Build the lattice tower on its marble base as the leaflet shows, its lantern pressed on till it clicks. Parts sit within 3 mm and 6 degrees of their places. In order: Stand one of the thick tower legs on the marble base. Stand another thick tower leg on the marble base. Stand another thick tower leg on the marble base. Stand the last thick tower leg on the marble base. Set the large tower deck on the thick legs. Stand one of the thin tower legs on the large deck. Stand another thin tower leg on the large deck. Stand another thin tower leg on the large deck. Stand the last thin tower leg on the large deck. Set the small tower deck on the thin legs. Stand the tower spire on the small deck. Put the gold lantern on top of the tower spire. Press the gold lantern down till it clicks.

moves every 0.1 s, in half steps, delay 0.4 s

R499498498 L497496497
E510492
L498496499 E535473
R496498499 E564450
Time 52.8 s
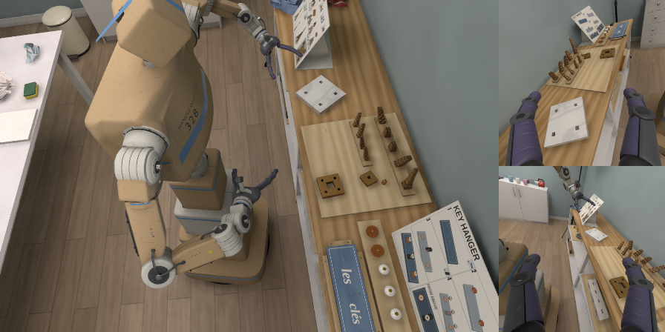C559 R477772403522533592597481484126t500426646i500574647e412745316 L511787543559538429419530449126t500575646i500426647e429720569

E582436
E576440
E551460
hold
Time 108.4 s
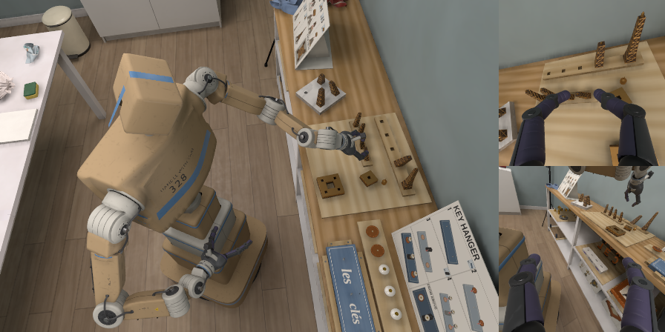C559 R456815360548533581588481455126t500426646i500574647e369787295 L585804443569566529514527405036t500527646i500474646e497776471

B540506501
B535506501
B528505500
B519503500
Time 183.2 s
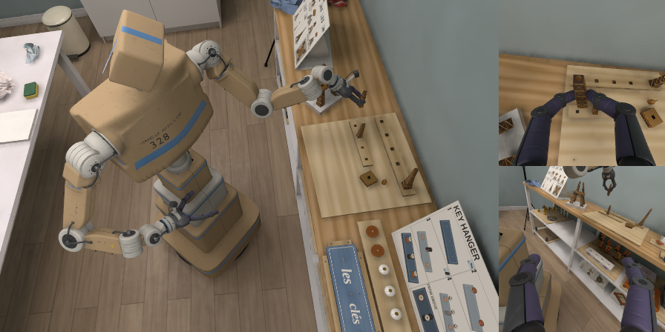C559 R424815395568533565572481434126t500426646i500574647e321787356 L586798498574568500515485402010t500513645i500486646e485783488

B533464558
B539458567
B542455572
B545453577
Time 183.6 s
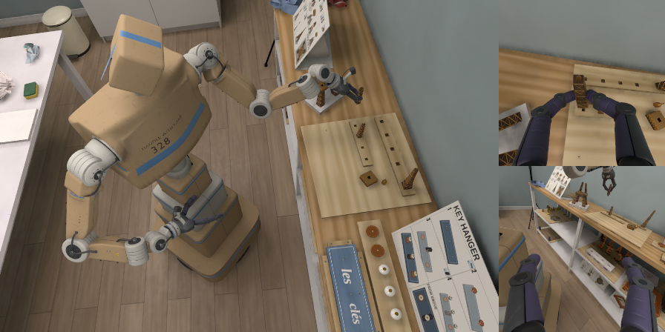C559 R429815388562533571578481440126t500426646i500574647e331787340 L582798505573568507523485404010t500513645i500486646e482783485

B545453576
B541456571
L497498505500498500500 B539458567
L497498501 B532465556
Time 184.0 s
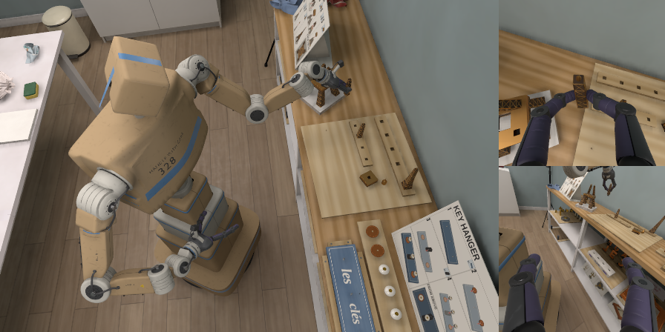C559 R445815373546533583589481458126t500426646i500574647e360787306 L570798519570568522543485411010t500513645i500486646e477783479

B526471546
B519479533
L498498503 B510489517
hold
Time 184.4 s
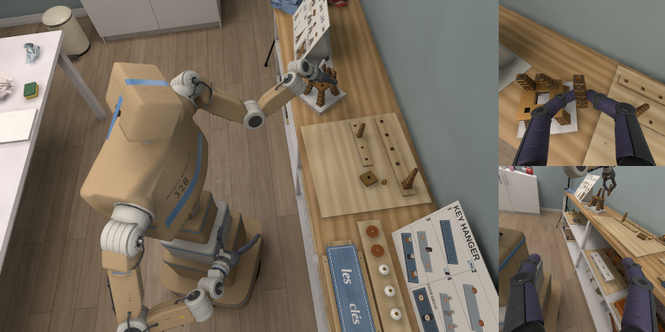C559 R463816362529533590595481476126t500426646i500574647e391787280 L558798529564568536559485421010t500513645i500486646e473783473

hold
hold
hold
hold
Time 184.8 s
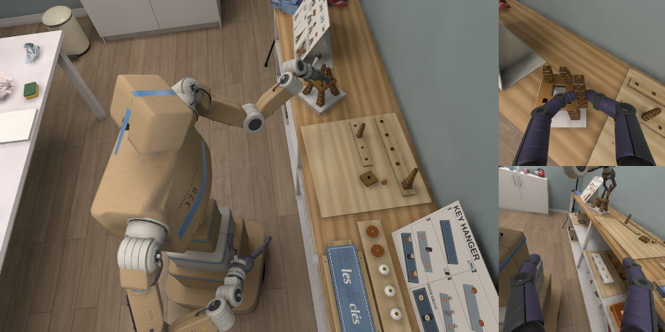C559 R469815359523533591597481482126t500426646i500574647e402787273 L553798532562568540564485425010t500513645i500486646e472783471

hold
hold
hold
L493506525503498502500
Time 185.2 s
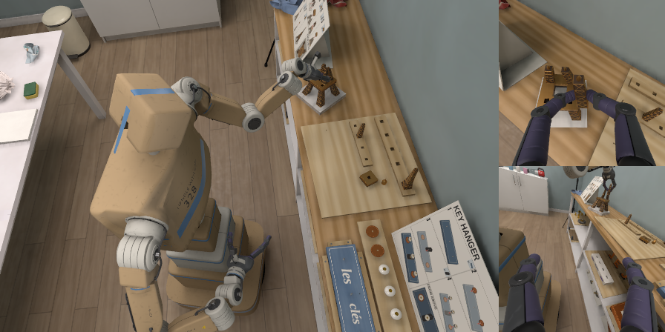C559 R469815359524533591597481482126t500426646i500574647e402787273 L553798533562568540564485425010t500513645i500486646e472783471

L487516546505498504500
L489528537
L495534514502500501500
L497524500
hold
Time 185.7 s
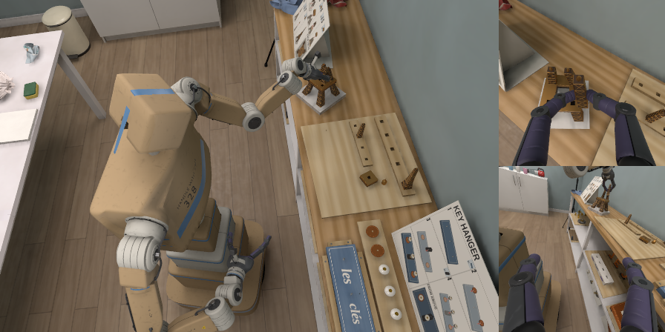C559 R469815360524533591596481482126t500426646i500574647e402787273 L552800538560568541565487425010t500513645i500486646e472782472

hold
hold
hold
L498498499501500498500
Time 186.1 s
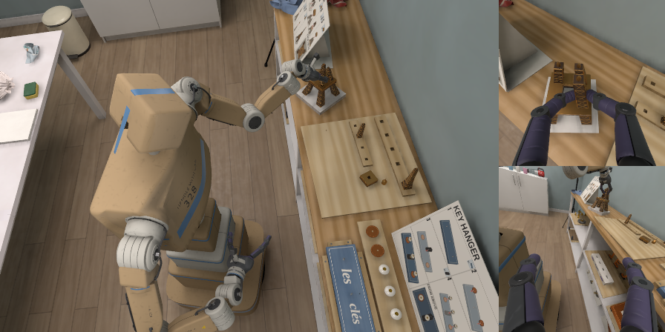C559 R469815360524533591596481482126t500426646i500574647e402787273 L551805539560568542565488425010t500513645i500486646e472783471

L498500499
L496504499
L496508499
L497508500
L498508499
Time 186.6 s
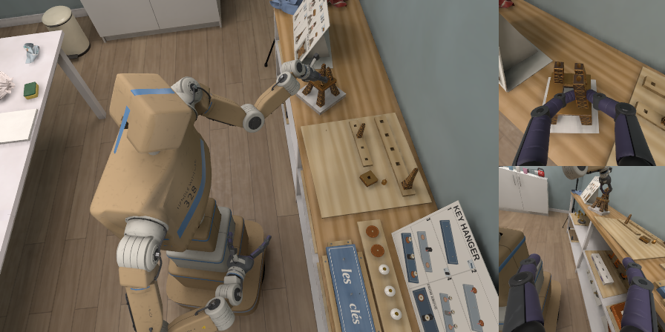C559 R469815360524533591596481482126t500426646i500574647e402787273 L551806539560568542565488425010t500513645i500486646e471783470

L498508499
L497508500
L497504500
hold
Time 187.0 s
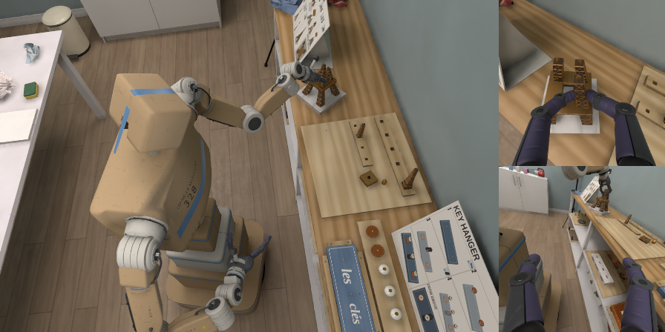C559 R469815360524533591596481482126t500426646i500574647e402787273 L551808539560568542565488425010t500513645i500486646e471784469

Lt500477488i500536478
hold
Lt500482492i500528485
L497498500t500494497i500510496
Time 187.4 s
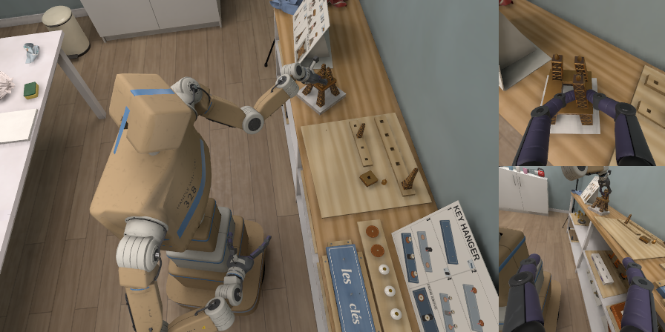C559 R469815359524533591596481482126t500426646i500574647e402787273 L551809539561567542565488425011t500513645i500486646e471784469

L497496500500500500500t500501500i500499500
Lt500503500i500497500
Lt500504500i500495500
Lt500507500i500494500
L496492499t500506501
L486474495
L475452490
L464430488
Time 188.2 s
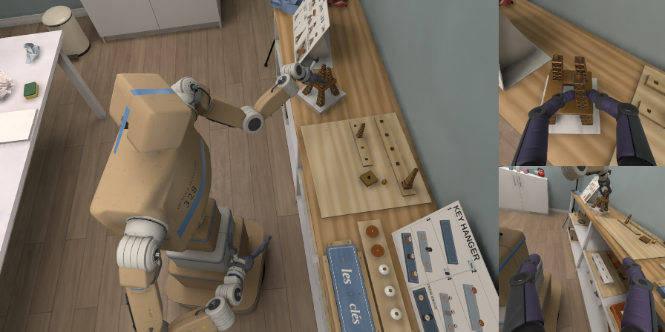C559 R469815360524533591596481482126t500426646i500574647e402787273 L551809539561567542565488425021t500518645i500481646e471784469

L455412486500498500500i500500501
L445414486
L436428488500500500500
L417448489e408494636
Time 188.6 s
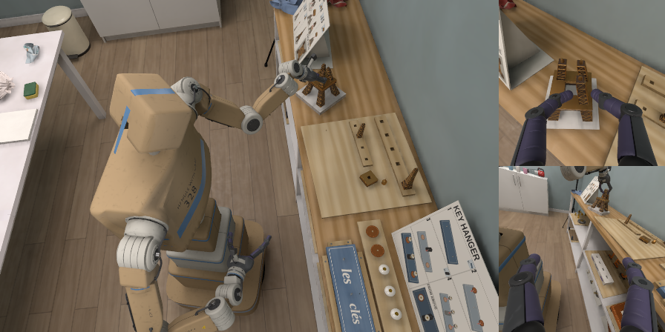C559 R469815360524533591597481482126t500426646i500574647e402787273 L547800538561567543565488425027t500522646i500478646e469786471

L402468490e393496612
L406478488e407496575
L425482490
L455488493
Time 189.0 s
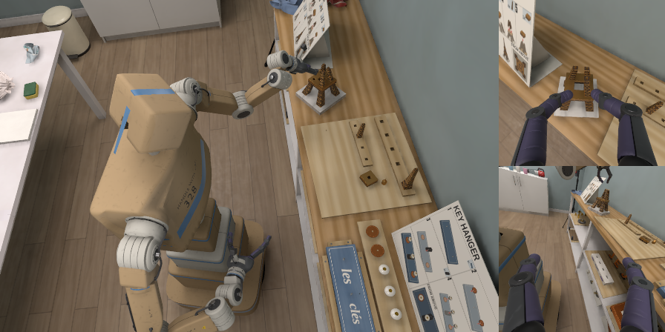C559 R469815360524533591597481482126t500426646i500574647e402786273 L534785535561566544566489426028t500522646i500478647e455785497

L482494497499502502500
hold
hold
hold
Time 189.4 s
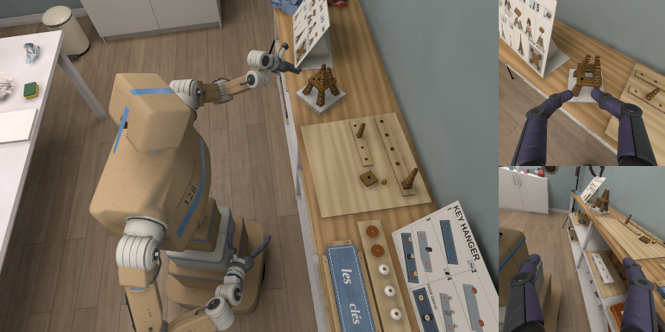C559 R468815360524533591596481482126t500426646i500574647e402787273 L518782533561566543566488425028t500522646i500478647e439784508

B505497495
B514491487
B523486479
B532480471
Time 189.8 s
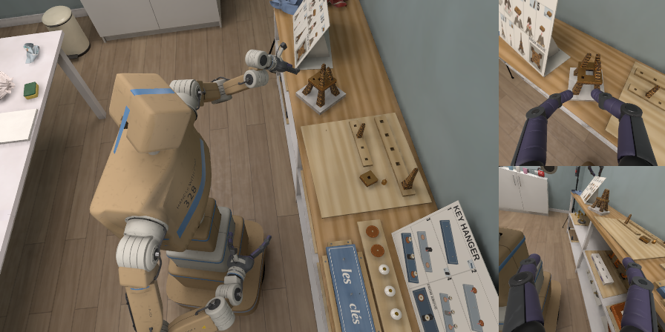C559 R469815360524533591597481482126t500426646i500574647e402787273 L518782533561567543565488425028t500522646i500478647e439784508

B538476464
B543472459
B545470457
B545471457
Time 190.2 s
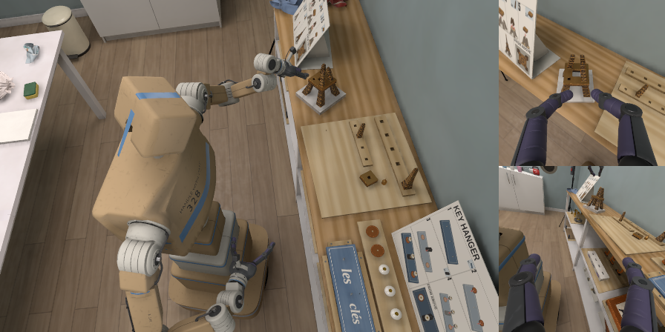C559 R474815350529533590595481476126t500426646i500574647e404786266 L534782520563567539561488421028t500522646i500478647e454784500

B543472459
B540474463
B533479469
B526484475
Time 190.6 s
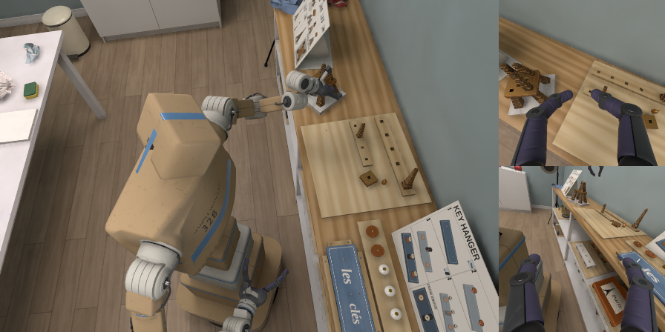C559 R485815326540533586592481465126t500426646i500574647e404787253 L565782488567567531551489415028t500522646i500478647e483784478

B516490484
hold
hold
hold
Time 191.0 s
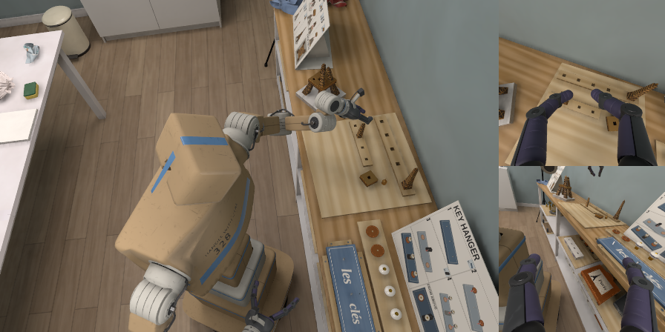C559 R491815307547533582588481456126t500426646i500574647e404786242 L586782461570567525543489410028t500522646i500478647e503784459

hold
hold
hold
hold
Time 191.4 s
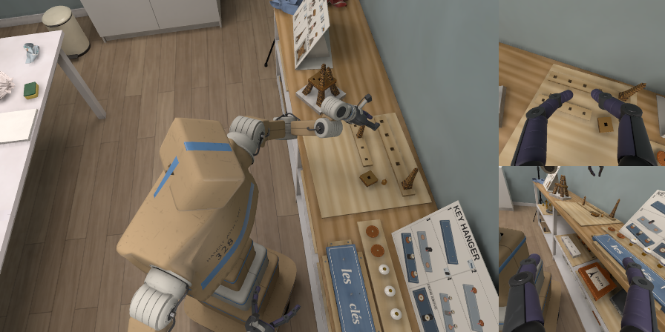C559 R491815306549533581587481455126t500426646i500574647e403786241 L588782458570567524541488410028t500522646i500478647e506784457

L497498501500498500500
L499506508502490501500
L502516518506480502500
L503522525507472505500
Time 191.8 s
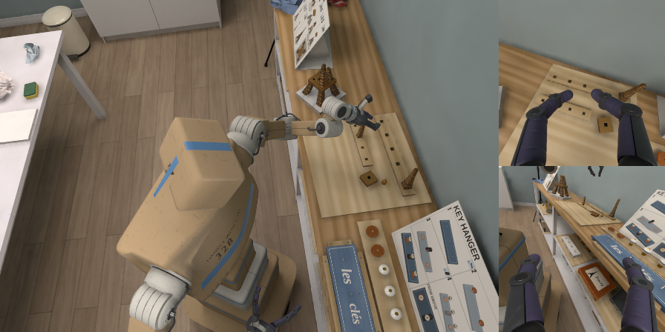C559 R492815306548533581587481455126t500426646i500574647e404787241 L588782458570567524542489410028t500522646i500478647e506784457

L504526529509466505500
L503530531509464505500
L503530531509464505500
R498498499 L503530531509464505500
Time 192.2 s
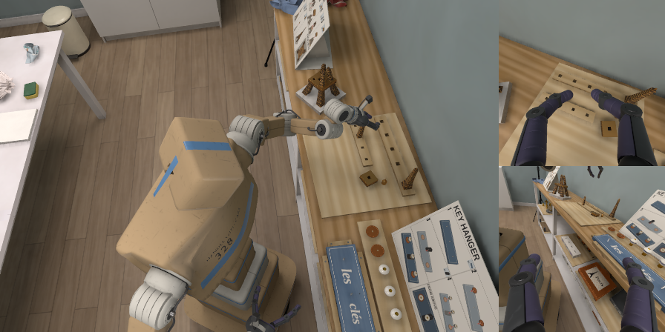C559 R492815306548533581587481455126t500426646i500574647e404787241 L589786462565567535553492416028t500522646i500478647e505780462

L502530533509462505500
L502530533507462505500
L503528531507464505500
L505528532509464505500
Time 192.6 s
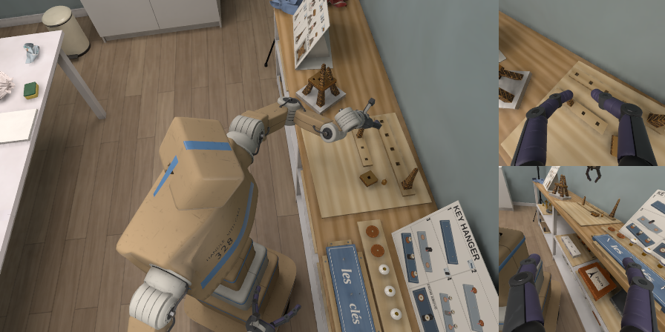C559 R492815306549533581587481455126t500426646i500574647e404787241 L590793469550567555574501433028t500522646i500478647e510770468

L505530530509464505500
L505530530509466504500
L503528531507466503500
L504524527507470505500
